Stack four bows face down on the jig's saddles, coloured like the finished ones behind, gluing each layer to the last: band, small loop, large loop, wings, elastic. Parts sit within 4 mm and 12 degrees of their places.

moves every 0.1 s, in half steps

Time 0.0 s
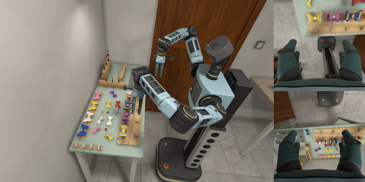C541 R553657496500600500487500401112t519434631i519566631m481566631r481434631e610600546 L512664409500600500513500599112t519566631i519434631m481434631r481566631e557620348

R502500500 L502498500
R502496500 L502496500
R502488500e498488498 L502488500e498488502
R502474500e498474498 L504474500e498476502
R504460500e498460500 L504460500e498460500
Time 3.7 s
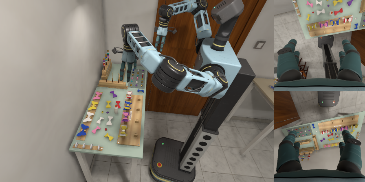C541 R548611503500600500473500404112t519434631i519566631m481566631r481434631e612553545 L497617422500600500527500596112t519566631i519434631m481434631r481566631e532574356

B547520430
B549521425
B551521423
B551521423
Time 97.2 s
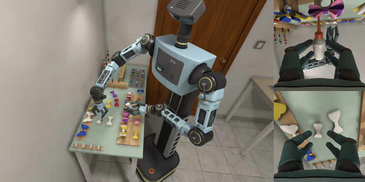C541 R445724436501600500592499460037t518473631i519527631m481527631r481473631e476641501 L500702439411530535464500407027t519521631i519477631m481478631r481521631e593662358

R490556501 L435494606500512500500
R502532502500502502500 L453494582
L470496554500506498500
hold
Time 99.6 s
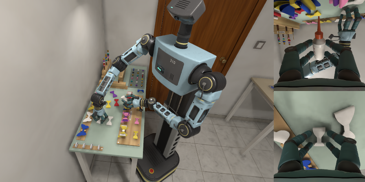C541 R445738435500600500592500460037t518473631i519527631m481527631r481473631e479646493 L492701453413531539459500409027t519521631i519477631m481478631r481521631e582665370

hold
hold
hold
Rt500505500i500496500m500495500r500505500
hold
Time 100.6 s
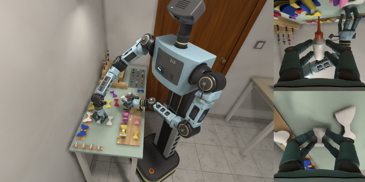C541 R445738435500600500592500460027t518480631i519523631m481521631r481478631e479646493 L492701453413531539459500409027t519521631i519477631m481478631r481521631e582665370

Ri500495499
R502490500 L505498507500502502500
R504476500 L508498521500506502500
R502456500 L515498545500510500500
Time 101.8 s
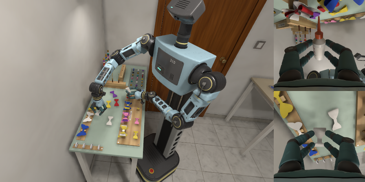C541 R445714435499600500592501460026t518480631i519522631m481521631r481479631e475638502 L499701478422531555442500418027t519521631i519477631m481478631r481521631e576666382

L504498502500502500500
hold
hold
B500500499
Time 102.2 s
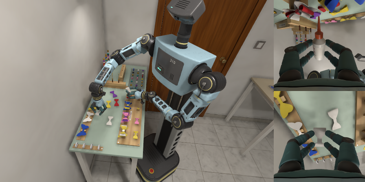C541 R445714435500600500592500460026t518480631i519522631m481521631r481479631e475638502 L499701478423531555442500419027t519521631i519477631m481478631r481521631e576666382

R502498500 B500500491
B500500476
B500500458
B500501444
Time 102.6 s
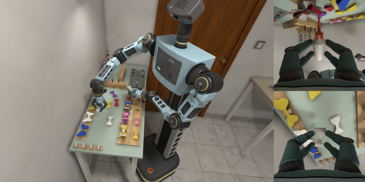C541 R445714446500600500588500452026t518480631i519522631m481521631r481479631e479638509 L502701484428531562435500424027t519521631i519477631m481478631r481521631e572666382

B499501436
B499501432
B500500433
B500500440
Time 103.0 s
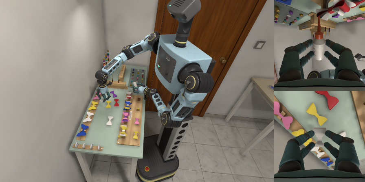C541 R449714472500600500577500436026t518480631i519522631m481521631r481479631e494638526 L512701498441531575421500438027t519521631i519477631m481478631r481521631e560666383

B500500452
B500501467
B500500484
hold
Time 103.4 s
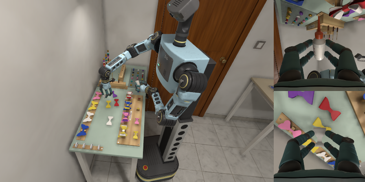C541 R451714482500600500571500430026t518480631i519522631m481521631r481479631e503638534 L517701503448531579416500445027t519521631i519477631m481478631r481521631e554666385

hold
hold
hold
L502520498
L502542498
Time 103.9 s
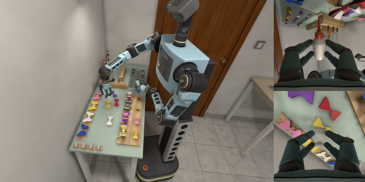C541 R451714482500600500571500430026t518480631i519522631m481521631r481479631e503638534 L517702503448531579417500445027t519521631i519477631m481478631r481521631e554666385

L504566496
L504576496
L506570495
L504552498
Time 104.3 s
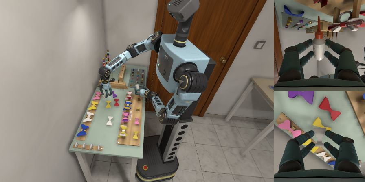C541 R451714482500600500571500430026t518480631i519522631m481521631r481479631e503638534 L517713502447530579417500445027t519521631i519477631m481478631r481521631e557666389

L504532498
hold
hold
L502500498
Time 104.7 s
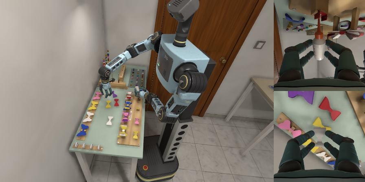C541 R451714482500600500571500430026t518480631i519522631m481521631r481479631e503638534 L517717502448531579416500445027t519521631i519477631m481478631r481521631e557665391

hold
hold
L502480498
R506498499 L501462494
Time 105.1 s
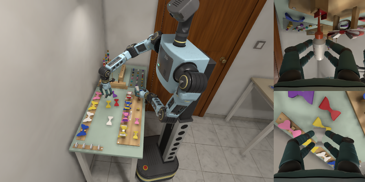C541 R451714482500600500571500430026t518480631i519522631m481521631r481479631e503638534 L517715502448531579417500445027t519521631i519477631m481478631r481521631e557666391

R520498502500496500500 L502446468500496500500
R541498505500490500500 L501442434500492500500
R574498512500480500500 L502452393500486502500e518502391
R607498518500472500500 L501468363502482502500e522494377
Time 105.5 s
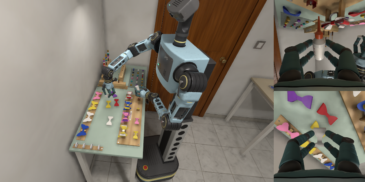C541 R458714483499600500576501435026t518480631i519522631m481521631r481479631e506637537 L517707491444532577419500441027t519521631i519477631m481478631r481521631e560667379

R634500525502466500500 L499480347502480502500
R650500529502462498500 L498486341502480502500
R658500530502460498500 L499488347502480502500
R662500530500460498500 L498488359500482502500
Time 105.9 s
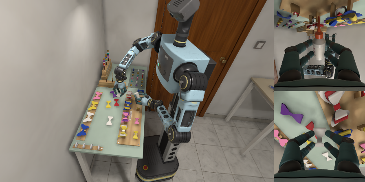C541 R482714488499600501588501452026t518480631i519522631m481521631r481479631e515632549 L516705466436531570426500433027t519521631i519477631m481478631r481521631e565663359

R662500530500460498500 L500490389500484502500
R662500530500460498500 L501494419502488502500
R663506532502458496500 L501496452
R654516531502458496500
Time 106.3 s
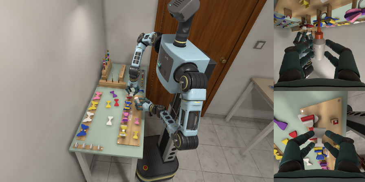C541 R508715493499600501596501473026t518480631i519522631m481521631r481479631e523624557 L516704453432531567430500429027t519521631i519477631m481478631r481521631e569659348

R619546523502458498500 L501498492500498500500
R580574513500460498500
R541582507500470498500
R518568502500482498500
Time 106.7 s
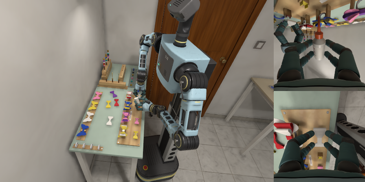C541 R521726496500600501600500494026t518480631i519522631m481521631r481479631e527626557 L516704453432531566430500428027t519521631i519477631m481478631r481521631e569658347

R506542499
hold
hold
hold
hold
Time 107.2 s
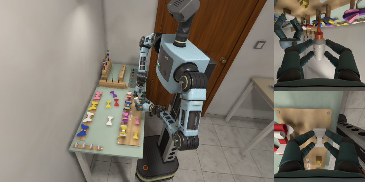C541 R521729496500600501600500496026t518480631i519522631m481521631r481479631e528629556 L516704453432531566430500428027t519521631i519477631m481478631r481521631e569658347

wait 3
R500500500
hold
hold
R500508500
R500516502500502502500
R502520502
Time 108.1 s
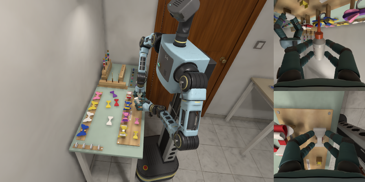C541 R521731496500600501600500495026t518480631i519522631m481521631r481479631e528630556 L516704453432531566430500428027t519521631i519477631m481478631r481521631e569658347

R502520500e495510493
R502514500
hold
hold
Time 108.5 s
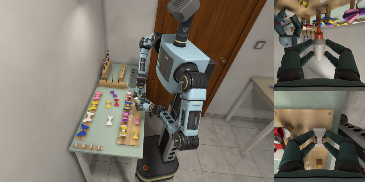C541 R521733496500600501600501495026t518480631i519522631m481521631r481479631e527631555 L516704453432531566430500428027t519521631i519477631m481478631r481521631e569658347

hold
Ri500496499m500497500r500503500
Rt500501500i500499500m500499500r500501500
Rt500499500i500501500m500501500r500499500
Rt500496500i500503500m500503500r500497500
Rt500495500i500505500m500505500r500495500
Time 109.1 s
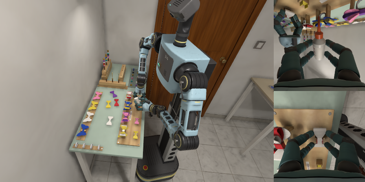C541 R521733496499600501600501495029t518479631i519524631m481522631r481478631e527631555 L516704453432531566430500428027t519521631i519477631m481478631r481521631e569658347

Rt500493500i500506500m500506500r500494500
Rt500496500i500502500m500503500r500497500
Rm500502500
R500498498 L500498498t500496499i501508498m500506499r500493498
R500486498500498500500 L488494499
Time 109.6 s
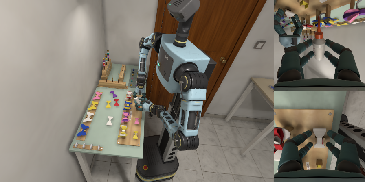C541 R521733496500600501600501495038t518473631i519527631m481527631r481473631e527631555 L516704453432531566430500428027t519521631i519477631m481478631r481521631e569658347

R500470498500492500500 L476488501
R502456500500472500500 L468484502500502502500
R502450498500450500500 L466484502
R502448500500428500500 L476488501500502500500
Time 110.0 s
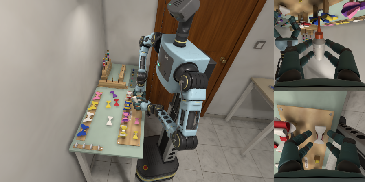C541 R521728496499600501600501507038t518473631i519527631m481527631r481473631e527628556 L511702453432531567430500429027t519521631i519477631m481478631r481521631e567658347

R500448500500416500500
R494452505500410498500
R489460511502408498500
R482466518500408498500
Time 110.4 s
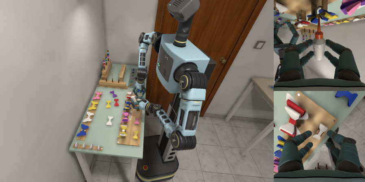C541 R520720497500600501585500553038t518473631i519527631m481527631r481473631e526622559 L510701453432531567430500429027t519521631i519477631m481478631r481521631e566658347

R474472523500408500500
R465478532500408500500 L502500500
R458484537500408500500
R452488542500408500500
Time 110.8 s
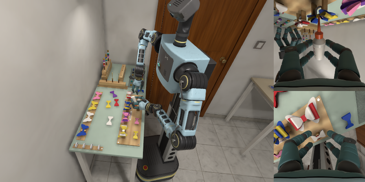C541 R515716502500600501547499588038t518473631i519527631m481527631r481473631e526615561 L510701453432531567430500429027t519521631i519477631m481478631r481521631e566658347

R452492542500408500500
R453494544500408500500
R456494541500410500500
R464496534500424500500
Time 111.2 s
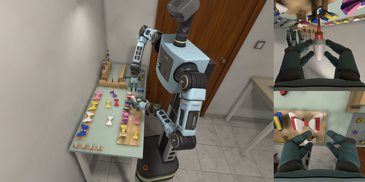C541 R507715509500600500497500600038t518473631i519527631m481527631r481473631e526609562 L510701453432531567430500429027t519521631i519477631m481478631r481521631e566658347

R471496525500442500500
R483496514500464500500
hold
hold
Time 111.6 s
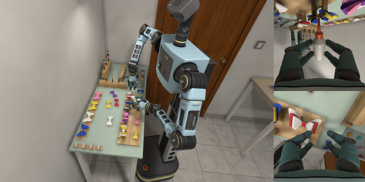C541 R503714512500600500471500596038t518473631i519527631m481527631r481473631e527607562 L510701453432531567430500429027t519521631i519477631m481478631r481521631e566658347

hold
R502500500
hold
B500500495
B500500482
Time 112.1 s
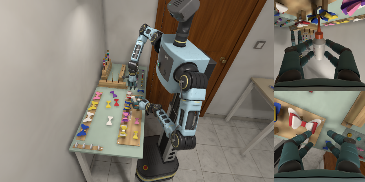C541 R503715512500600500471500596038t518473631i519527631m481527631r481473631e527607563 L510701453433531567429500429027t519521631i519477631m481478631r481521631e566658347

B500500465
B501500449
B501500439
B500500436
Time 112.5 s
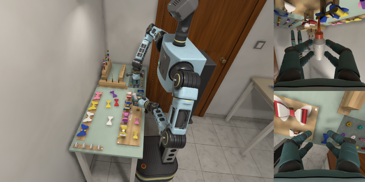C541 R513715521500600500485500599038t518473631i519527631m481527631r481473631e544607568 L511701462442531576420500439027t519521631i519477631m481478631r481521631e553658349

Li501508498 B500500440
R502498498 Li501508498 B500501450
Li501508498 B500501466
Li501508498 B500500484
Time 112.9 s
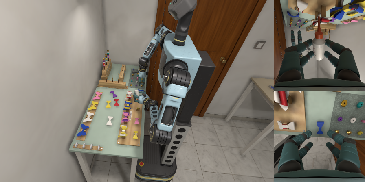C541 R526715530500600500500500600038t518473631i519527631m481527631r481473631e563607571 L515701471454531583412500452027t519521631i519477631m481478631r481521631e539658353

Li501508498
Li501508498
Li501508498
Li501508498
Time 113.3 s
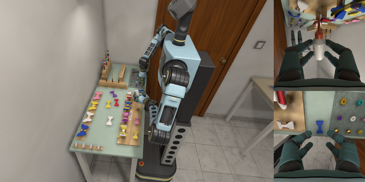C541 R526715530500600500500500600038t518473631i519527631m481527631r481473631e563607571 L515701472455531584412500452027t519521631i519477631m481478631r481521631e538658354

Li501508498
Li501508498
Li501508498
Li501508498
Li501508498
Li501508498
Li501508498
Li501508498
R502500498 L502502498i501508498
R502516498 L502518498i501508498
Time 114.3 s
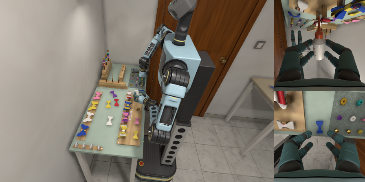C541 R526715530500600500500500600038t518473631i519527631m481527631r481473631e563607571 L515701472455531584412500452027t519521631i519477631m481478631r481521631e538658354

R502536498 L502540500i501508498
R502566500500498500500 L500562500i501508498
R500592500 L500576500i501508498
R500598500 L500568498i501508498
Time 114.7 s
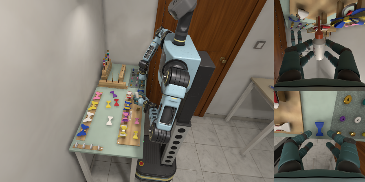C541 R526724530500600500499500600038t518473631i519527631m481527631r481473631e561614570 L515710472455531584412500452027t519521631i519477631m481478631r481521631e540660357

R502590500 L502554498i501508498
R502568498 L502532498i501508498
R504550498 Li501508498m500507498
R502528498 Li501508498
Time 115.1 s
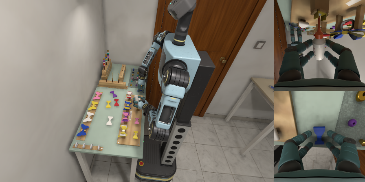C541 R526737530500600500499500600038t518473631i519527631m481527631r481473631e559623567 L515717472455531584412500452027t519521631i519477631m481478631r481521631e539661360

Li501508498
Li501508498
R502500498 Li501508498
Li501508498
Li501508498
Li501508498
Rt500505500i500495500m500496500r500504500 Li501508498
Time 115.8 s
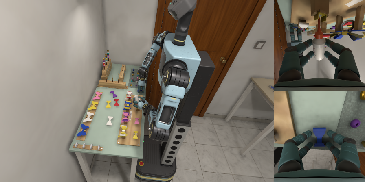C541 R526739530500600500499500600038t518473631i519527631m481527631r481473631e558625566 L515717472455531584412500452027t519521631i519477631m481478631r481521631e539661360

Rm500495500r500505500 Li501508498
Rt500505500i500495500 Li501508498
Rt500505500i500495500m500495500r500505500 Li501508498
Ri500496500m500496500r500504500 Li501508498
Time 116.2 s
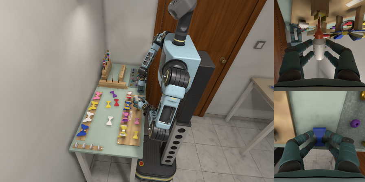C541 R526738530500600500499500600026t518479631i519522631m481522631r481478631e558625566 L515717472455531584412500452027t519521631i519477631m481478631r481521631e539661360

Rt500503499i500496499m500496499r500504499 Li501508498
R500498498i500495499m500496499r500504499 L502498498i501508498
R500484498 L502484498i501508498
R500468498 L501466494i501508498
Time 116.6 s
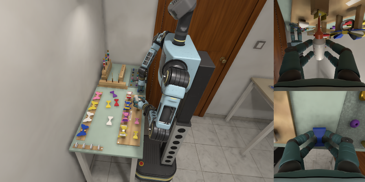C541 R526737530500600500499500600025t518480631i519521631m481522631r481479631e558624567 L515716472455531584412500452027t519521631i519477631m481478631r481521631e540661360

R502446500500512500500i500496499 L497448470500496500500i501508498
R502432496500530500500 L493442438500492500500i501508498
R502422478500554500500 L489450399502486502500i501508498
R497422452500574500500 L485466369502484502500i501508498
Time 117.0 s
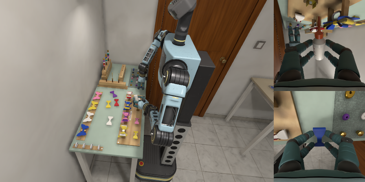C541 R526727529500600500518500598025t518480631i519521631m481522631r481479631e560618569 L514708461451531581414500448027t519521631i519477631m481478631r481521631e541657350

R494440412500586500500 L481478351502482502500i501508498e503426403
R488464377500592500500 L480486345502480500500i501508498e500420409
R485484353500596500500 L479488351502480500500i501508498
R484494343500596500500 L482490361502480502500i501508498
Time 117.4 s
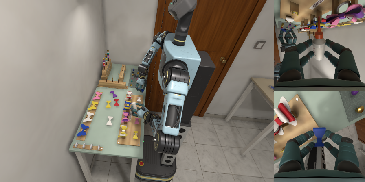C541 R524721510500600500564500577025t518480631i519521631m481522631r481479631e558624567 L510705437443531576420500440027t519521631i519477631m481478631r481521631e542644335

R484498339500598500500e457624426 L485492387500484502500i501508498
R484498339500598500500 L491494417500488502500i501508498
R486498339500598500500 L494496450i501508498
R486500341500596500500 Li501508498
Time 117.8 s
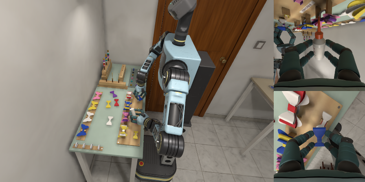C541 R521721483500600500595499532025t518480631i519521631m481522631r481479631e551644553 L508704424438531572424500435027t519521631i519477631m481478631r481521631e542636328

R488512358498586502500 Li501508498
R491528382498570502500e484570395 Li501508498
R495544424498546502500e480540430 Li501508498
R497548460e481518460 Li501508498
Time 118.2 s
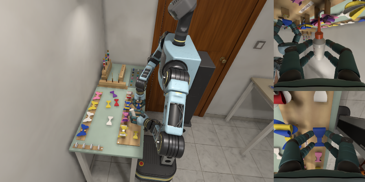C541 R519726465500600501600500495025t518480631i519521631m481522631r481479631e549658535 L508704423438531572424500435027t519521631i519477631m481478631r481521631e542635328

R501538488500510500500 Li501508498
Li501508498
R502508502 Li501508498
Li501508498
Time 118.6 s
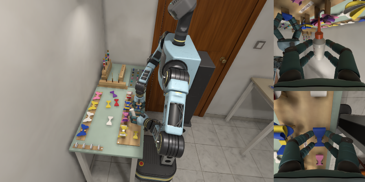C541 R519729464500600501600500492025t518480631i519521631m481522631r481479631e547658533 L508704423438531572424500435027t519521631i519477631m481478631r481521631e542635328

Li501508498
Li501508498
Li501508498
Li501508498
R502500504 L502500504i501508498
Li501508498
Li501508498
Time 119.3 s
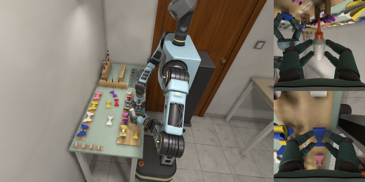C541 R519730465500600500600500493025t518480631i519521631m481522631r481479631e547658533 L508704423438531572424500435027t519521631i519477631m481478631r481521631e542635328

Li501508498
Li501508498
Li501508498
Li501508498
R502502500 Li501508498
R502510500498500502500 Li501508498
R502518500 Li501508498
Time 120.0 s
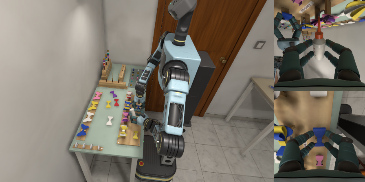C541 R519730464500600500600500493025t518480631i519521631m481522631r481479631e547658533 L508704423438531572424500435027t519521631i519477631m481478631r481521631e542636328

R502522502 Li501508498
R500518500 Li501508498
Li501508498
Li501508498
